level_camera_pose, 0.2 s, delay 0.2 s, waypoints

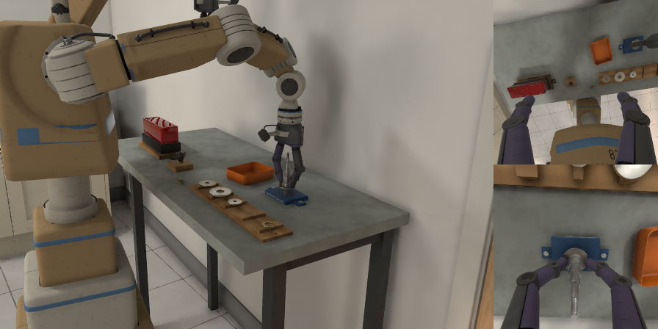R 105 390 1093, 0 100 0, -52 0 86, 26, tips 0 -21 146, 0 22 147. L -106 91 1314, 0 100 0, 41 0 -91, 126, tips 0 75 146, 0 -74 147. Base. Camera 437, 0 31 95, 100 -1 0
R526598523500600500448500586026t500500500i500500500 L473523579500600500541500409126t500500500i500500500 B500500500

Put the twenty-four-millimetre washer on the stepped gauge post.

R526598523500600500449500586011t500510496i500485494 L473523578500600500541500409126
